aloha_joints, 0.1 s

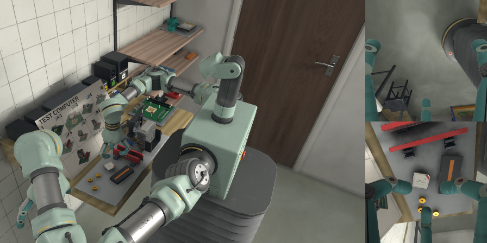R joints 84 17 -93 103 -129 105 97, 445 -17 99, -1 -1 -100, -73 69 0, 47, tips 0 -31 133, 27 16 133, -27 16 133. L joints 135 81 -110 119 -124 139 -85, 330 429 305, -1 0 -100, 30 -95 0, 142, tips 0 82 147, 71 -41 147, -71 -41 147. Torso joints 370. Base. Camera -89 765 1011, 24 -76 -60, -92 -38 12
[2.359, 1.411, -1.916, 2.080, -2.172, 2.422, -1.491, 1.00, 0.000, 0.082, 0.147, 0.071, -0.041, 0.147, -0.071, -0.041, 0.147, 1.472, 0.293, -1.625, 1.800, -2.256, 1.833, 1.693, 0.33, 0.000, -0.031, 0.133, 0.027, 0.016, 0.133, -0.027, 0.016, 0.133, 0.370, 0.000, 0.000, 0.000]

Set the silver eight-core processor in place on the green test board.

[2.359, 1.411, -1.915, 2.081, -2.172, 2.422, -1.490, 1.00, 0.000, 0.082, 0.147, 0.071, -0.041, 0.147, -0.071, -0.041, 0.147, 1.429, 0.264, -1.658, 1.748, -2.286, 1.782, 1.650, 0.33, 0.000, -0.031, 0.133, 0.027, 0.016, 0.133, -0.027, 0.016, 0.133, 0.370, 0.000, 0.000, 0.000]
